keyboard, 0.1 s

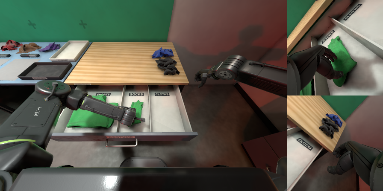R 317 396 401, 0 100 0, 1 0 100, 38, tips 12 14 104, 17 65 105, 3 65 105, -10 65 102, -23 67 92. L -67 607 279, 0 99 -10, 1 -10 -99, 40, tips 13 -13 104, 18 -66 105, 3 -66 105, -11 -66 102, -23 -68 92. Base. Head 0 52. Camera 667, 0 79 61, 100 0 0

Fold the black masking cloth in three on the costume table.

L> a1 r6 w1
